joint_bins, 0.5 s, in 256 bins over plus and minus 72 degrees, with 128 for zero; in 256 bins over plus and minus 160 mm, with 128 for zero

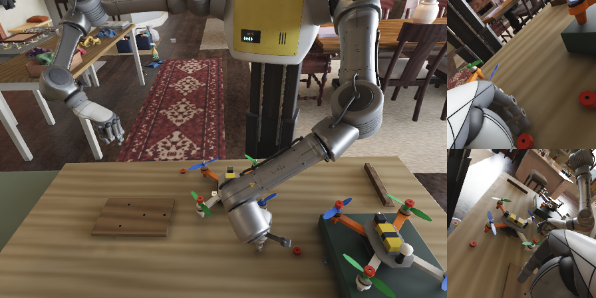R joints 47 82 -78 86 -44 60 72, 492 -399 1038, 0 1 -100, -13 99 1, 14, tips 15 29 134, 16 73 136, 7 47 80, -10 44 71. L joints 61 22 -88 61 106 -83 -131, 545 126 836, 0 0 -100, 100 7 0, 35, tips 14 -25 134, 26 -76 135, 7 -77 135, -11 -44 71. Torso joints 917. Base. Camera 1029 220 1532, -74 -31 -59, -37 93 -3

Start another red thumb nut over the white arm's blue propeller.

128 128 128 128 128 128 128 35 128 128 128 128 128 128 128 128 128 128 128 128 128 128 128 128 128 128 128 57 129 124 128 128 135 128 128 134 128 128 128 128 128 128 128 128
